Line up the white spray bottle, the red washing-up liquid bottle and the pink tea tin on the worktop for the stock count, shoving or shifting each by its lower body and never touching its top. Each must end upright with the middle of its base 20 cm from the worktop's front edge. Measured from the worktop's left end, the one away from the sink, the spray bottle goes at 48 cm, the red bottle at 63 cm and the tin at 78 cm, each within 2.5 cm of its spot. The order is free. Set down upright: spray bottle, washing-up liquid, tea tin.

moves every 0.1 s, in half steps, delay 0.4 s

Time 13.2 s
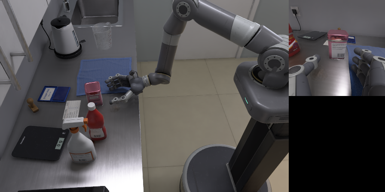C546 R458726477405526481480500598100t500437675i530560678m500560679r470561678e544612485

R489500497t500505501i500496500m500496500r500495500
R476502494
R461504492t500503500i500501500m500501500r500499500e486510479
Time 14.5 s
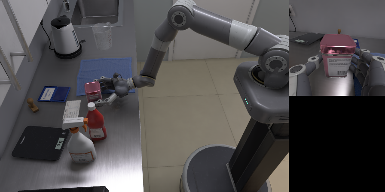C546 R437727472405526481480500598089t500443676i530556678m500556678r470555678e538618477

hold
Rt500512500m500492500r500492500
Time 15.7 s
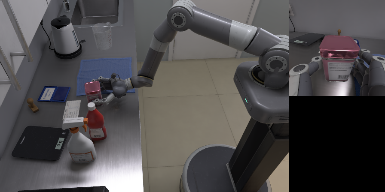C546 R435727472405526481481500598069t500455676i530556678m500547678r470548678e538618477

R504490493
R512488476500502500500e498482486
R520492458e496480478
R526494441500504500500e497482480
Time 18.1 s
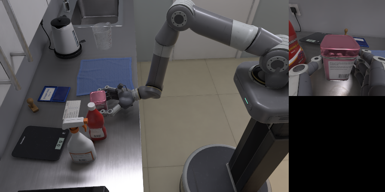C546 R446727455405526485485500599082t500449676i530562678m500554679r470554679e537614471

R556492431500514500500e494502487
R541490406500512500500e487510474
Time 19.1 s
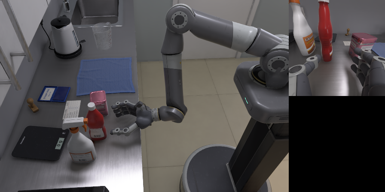C546 R468724422404526503503500600098t500438676i530560678m500559679r470559678e532617460

R477502413
R477500438500502500500
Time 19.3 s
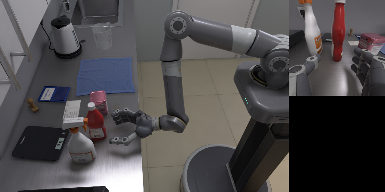C546 R468724410404526505505500600098t500438676i530560678m500559679r470559678e530621454

R480500464
R488498485
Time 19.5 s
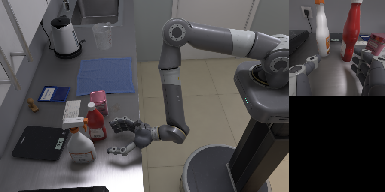C546 R466724398404526507507500600098t500438676i530560678m500559679r470559678e529625446

hold
hold
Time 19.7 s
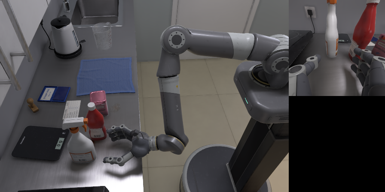C546 R463725389404526508508500600098t500438676i530560678m500559679r470559678e528627441

hold
R486500502t500503499i500496500m500497499r500497499
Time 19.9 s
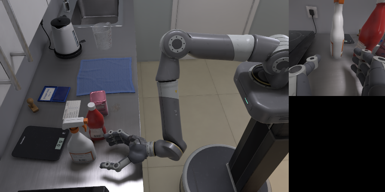C546 R461725386404526509509500600098t500438676i530560678m500559679r470559678e528627439

R471502501t500504499i500495500m500496499r500496499
R455504502i500495500r500496500
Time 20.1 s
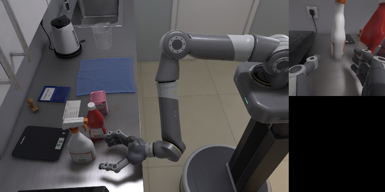C546 R461725386404526509509500600098t500438676i530560678m500559679r470559678e528627439

R441502503t500503500i500495500m500495500r500495500
R436502507t500502500i500495500m500494500r500494500
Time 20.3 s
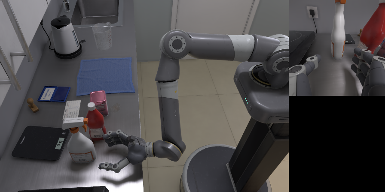C546 R461725386404526508509500600098t500438676i530560678m500559679r470559678e528627439

R436500509t500502500i500495500r500495500
R444500508t500503500i500495500m500495500r500495500
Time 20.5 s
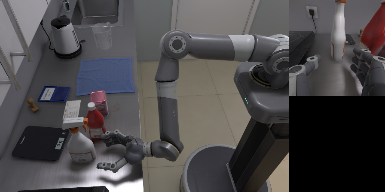C546 R457725386404526509509500600092t500441676i530556678m500556678r470556678e528627439

R452500506t500505500i500495500m500495500r500495500
R466500505t500505500i500495500m500495500r500495500
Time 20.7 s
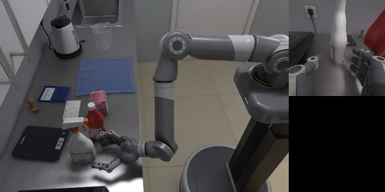C546 R450725387404526509509500600089t500442676i530554678m500554678r470554678e528628438

R476500502t500505500i500495500m500495500r500495500
Rt500505500i500495500m500495500r500495500
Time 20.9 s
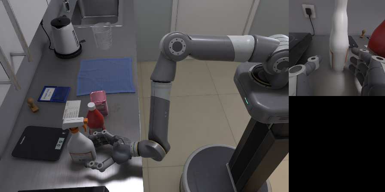C546 R443725388404526509509500600085t500443676i530551678m500551678r470551678e528628437

R498500501t500505500i500495500m500495500r500495500
Rt500505500i500495500m500495500r500495500
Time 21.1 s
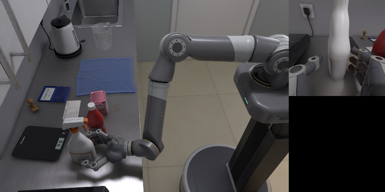C546 R438725388404526509509500600080t500445676i530548678m500548678r470548678e528628437

Rt500505500i500495500m500495500r500495500
Rt500505500i500495500m500495500r500495500
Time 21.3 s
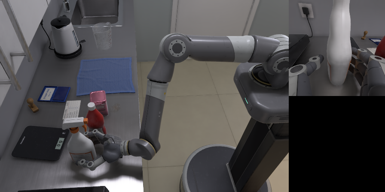C546 R435725389404526508509500600074t500448676i530546678m500546678r470546678e528629437

Rt500505500i500495500m500495500r500495500
Rt500505500i500495500m500495500r500495500
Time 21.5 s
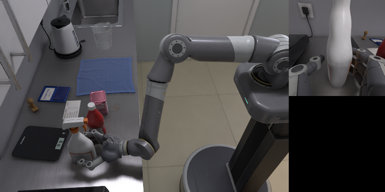C546 R436726389404526508509500600070t500450676i530544678m500544678r470543678e528629437

Rt500505500i500495500m500495500r500501500
Rt500505500i500495500m500495500
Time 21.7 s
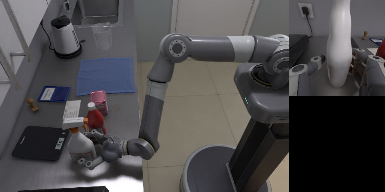C546 R436726389404526508509500600064t500453676i530540678m500540678r470540678e528629437

Rt500499500i500495500m500501500r500502500
Rt500503500i500499500m500498500r500498500
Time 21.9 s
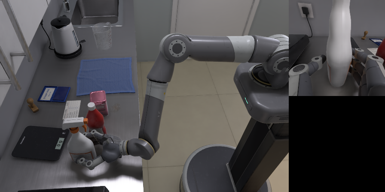C546 R436726389404526508509500600059t500456676i530537678m500538678r470538678e528629437

Rt500510498i500495499m500494499r500493499
Rt500519496i500492498m500490498r500490498
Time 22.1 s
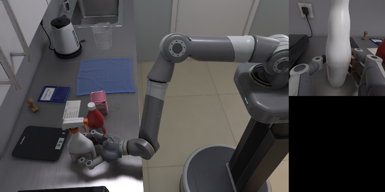C546 R436726389404526508509500600055t500458676i530535678m500536678r470538678e528629437

Rt500520495i500490497m500489497r500490498
Rt500520495i500489497m500488497r500490498
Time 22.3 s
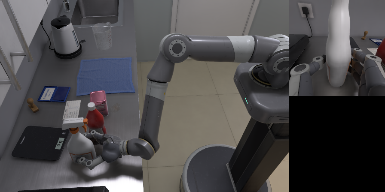C546 R436726389404526508509500600055t500457676i530534678m500536678r470539678e528629437

R502494499t500520495
R505490497r500490498
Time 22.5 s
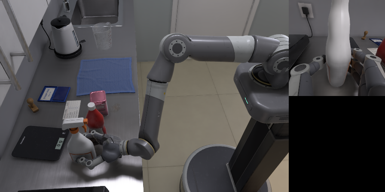C546 R436726389404526508509500600052t500460676i530533678m500535678r470536678e528629437

R517488487
R529486478499498502500
R542488470
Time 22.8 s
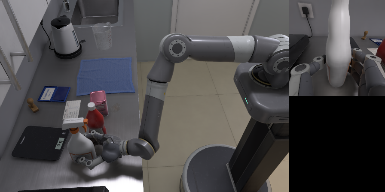C546 R436726389404527508509500600051t500460676i530533678m500535678r470536678e528628437

R545490467501498502500
R540496471
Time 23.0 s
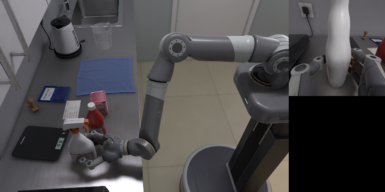C546 R437725388404527508509500600051t500460676i530533678m500535678r470536678e528628436

R528500480
R514506492
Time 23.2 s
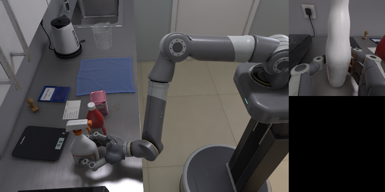C546 R442724384404526507508500600051t500460676i530533678m500535678r470536678e528627436

R506506498
R502504499
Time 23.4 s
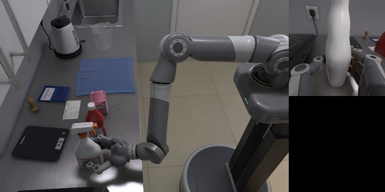C546 R446724381404526507507500600051t500460676i530533678m500535678r470536678e528627434

hold
hold
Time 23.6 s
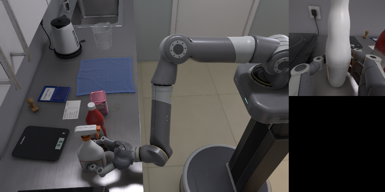C546 R448725380404526507507500600051t500460676i530533678m500535678r470536678e528628433

hold
R504502501t500510498i500495499m500494499r500495499
